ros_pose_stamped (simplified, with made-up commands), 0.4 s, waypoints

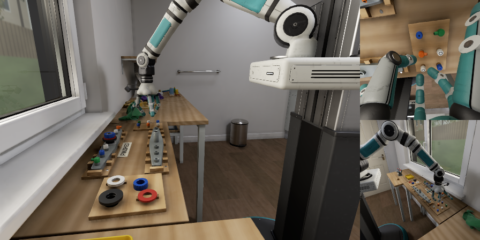R 622 -201 90, 0 0 -100, -75 -66 0, 32, tips 0 -24 147, 111 -36 131, 14 19 146, -14 19 147, -113 -37 129. Base. Camera 381 732 300, 8 -96 -25, -100 -9 0
pose: {position: {x: 0.6224, y: -0.2009, z: 0.0902}, orientation: {x: -0.911, y: 0.412, z: 0.002, w: 0.000}}
gripper: {position: 0.0317}
thumb: {thumb_x: 0.0000, thumb_y: -0.0241, thumb_z: 0.1468}
index: {index_x: 0.1106, index_y: -0.0359, index_z: 0.1313}
middle: {middle_x: 0.0143, middle_y: 0.0190, middle_z: 0.1465}
ring: {ring_x: -0.0138, ring_y: 0.0192, ring_z: 0.1468}
little: {little_x: -0.1126, little_y: -0.0369, little_z: 0.1294}
base: {forward: 0.0000, left: 0.0000, turn_left: 0.000}

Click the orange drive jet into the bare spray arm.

pose: {position: {x: 0.6246, y: -0.2042, z: 0.0705}, orientation: {x: -0.767, y: 0.642, z: 0.003, w: 0.000}}
gripper: {position: 0.0325}
thumb: {thumb_x: 0.0000, thumb_y: -0.0243, thumb_z: 0.1469}
index: {index_x: 0.1124, index_y: -0.0362, index_z: 0.1286}
middle: {middle_x: 0.0145, middle_y: 0.0196, middle_z: 0.1467}
ring: {ring_x: -0.0141, ring_y: 0.0197, ring_z: 0.1470}
little: {little_x: -0.1129, little_y: -0.0371, little_z: 0.1291}
base: {forward: -0.0001, left: 0.0002, turn_left: 0.000}
